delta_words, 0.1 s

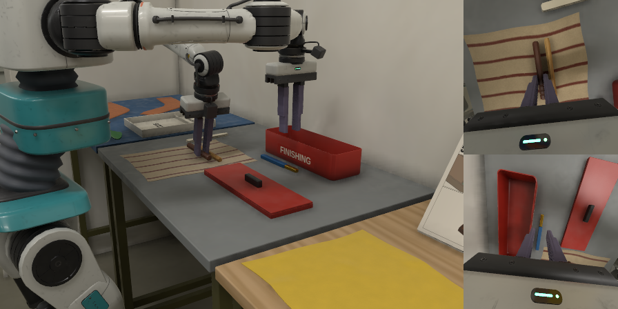R 147 291 1136, 0 100 0, -85 0 -53, 31. L -92 382 1232, -12 97 21, 89 1 46, 15. Base. Camera 408, 0 31 95, 100 1 0

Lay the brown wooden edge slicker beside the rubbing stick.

R right 0 L down 8 near 1 tipaway 0 open 15 B500500500
